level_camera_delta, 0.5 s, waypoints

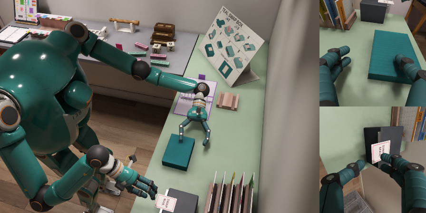R -86 879 409, 62 76 -20, 72 -65 -22, 28, tips 0 -23 145, 12 22 147, -12 22 147. L 96 934 676, -23 41 -88, -97 -4 24, 86, tips 0 52 146, 12 -50 147, -12 -51 147. Base. Camera 989, -4 73 69, 100 5 0

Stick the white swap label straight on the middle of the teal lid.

R513518497500501500493t500504499i500497499m500497500 L500500500500500500501t500500500i500500500m500500500 B500500500
